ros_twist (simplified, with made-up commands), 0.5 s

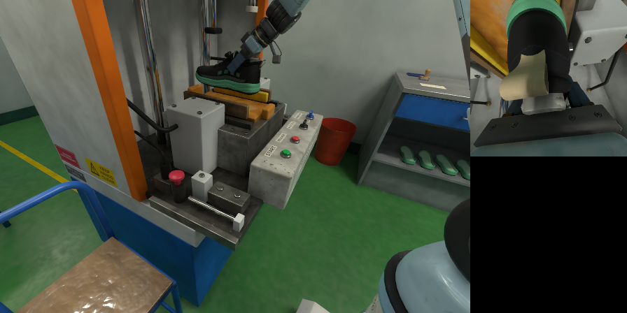R 854 -347 1017, 64 19 -75, -28 96 0, 62. Camera 346 310 1173, 50 -67 -55, -78 -62 5

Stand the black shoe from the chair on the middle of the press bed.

twist: {linear: {x: 0.072, y: -0.103, z: -0.129}, angular: {x: -0.01, y: 0.09, z: -0.19}}
gripper: {position: 0.052}
